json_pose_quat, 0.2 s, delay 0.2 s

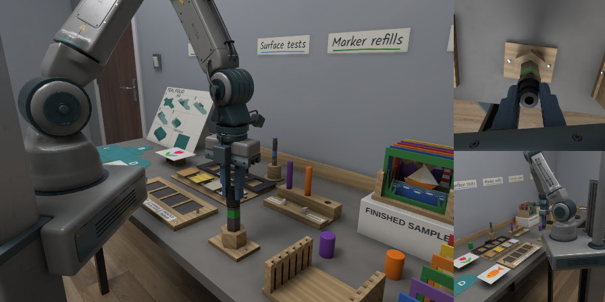R 114 -351 137, 1 0 -100, -46 -89 0, 23. Base. Camera -503 -449 422, 94 17 -29, 17 -99 -2
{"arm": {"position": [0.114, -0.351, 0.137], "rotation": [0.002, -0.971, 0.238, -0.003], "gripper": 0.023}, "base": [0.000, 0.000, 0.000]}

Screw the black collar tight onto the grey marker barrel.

{"arm": {"rotation": [-0.002, -0.792, 0.610, 0.000], "gripper": 0.015}}
